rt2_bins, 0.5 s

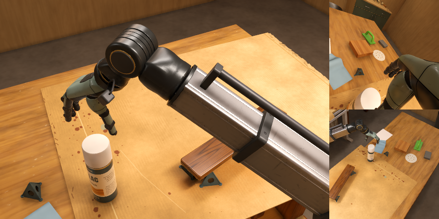R 520 -548 280, 0 0 -100, 62 -79 0, 95, tips 15 -8 124, 21 101 125, 4 102 125, -13 102 122. Camera 619 -5 807, -33 -65 -68, -89 46 0

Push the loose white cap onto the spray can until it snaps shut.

1 128 128 128 128 128 128 4 128 128 128 128 128 128 128 128 128 128 128 128
